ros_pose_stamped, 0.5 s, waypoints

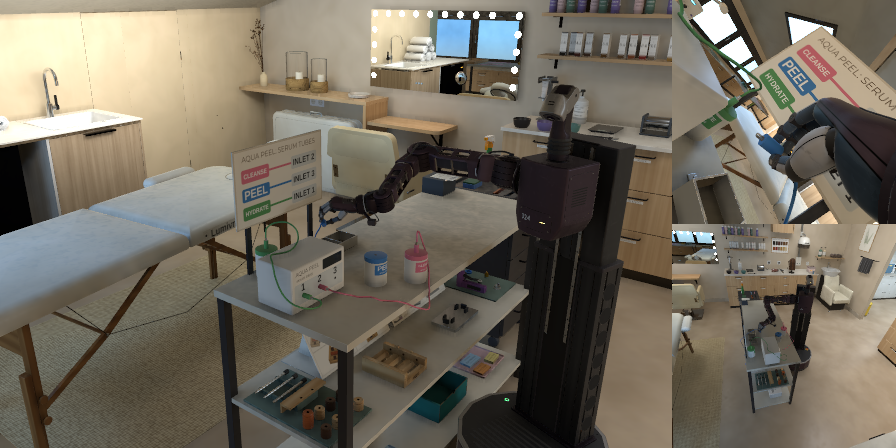R 559 -475 1023, 40 -54 -74, 72 -32 62, 8, tips 13 31 103, 20 53 105, 5 51 104, -9 35 47, -18 35 43. Base. Camera 1526 1109 1713, -50 -79 -35, -84 54 0
pose: {position: {x: 0.5586, y: -0.4747, z: 1.0228}, orientation: {x: 0.811, y: 0.461, z: 0.044, w: 0.356}}
gripper: {position: 0.0081}
thumb: {thumb_x: 0.0132, thumb_y: 0.0310, thumb_z: 0.1032}
index: {index_x: 0.0203, index_y: 0.0526, index_z: 0.1051}
middle: {middle_x: 0.0050, middle_y: 0.0507, middle_z: 0.1044}
ring: {ring_x: -0.0085, ring_y: 0.0354, ring_z: 0.0471}
little: {little_x: -0.0183, little_y: 0.0351, little_z: 0.0426}
base: {forward: 0.0000, left: 0.0000, turn_left: 0.000}

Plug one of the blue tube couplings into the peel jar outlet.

pose: {position: {x: 0.5586, y: -0.4746, z: 1.0229}, orientation: {x: 0.811, y: 0.461, z: 0.044, w: 0.356}}
gripper: {position: 0.0000}
thumb: {thumb_x: 0.0149, thumb_y: 0.0454, thumb_z: 0.0978}
index: {index_x: 0.0183, index_y: 0.0434, index_z: 0.1019}
middle: {middle_x: 0.0047, middle_y: 0.0446, middle_z: 0.1017}
ring: {ring_x: -0.0088, ring_y: 0.0348, ring_z: 0.0479}
little: {little_x: -0.0180, little_y: 0.0351, little_z: 0.0424}
base: {forward: 0.0001, left: 0.0000, turn_left: 0.000}
